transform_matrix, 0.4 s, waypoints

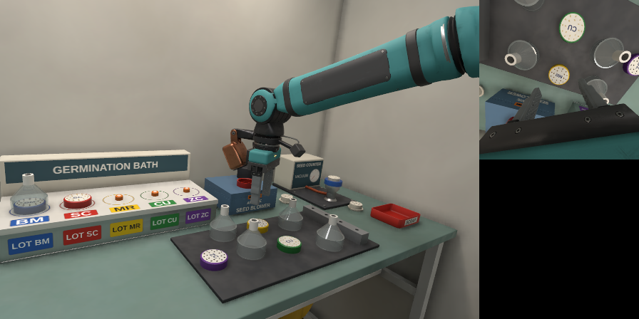R 686 92 100, 0 0 -100, -51 86 0, 72. Base. Camera 138 582 354, 78 -59 -22, -58 -81 9
matrix: -0.862 -0.507 -0.001 0.686 -0.507 0.862 0.003 0.092 0.000 0.003 -1.000 0.100; gripper: 0.072
base: 0.000 0.000 0.000

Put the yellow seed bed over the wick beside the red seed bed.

matrix: -0.862 -0.507 -0.001 0.686 -0.507 0.862 0.003 0.092 -0.001 0.003 -1.000 0.022
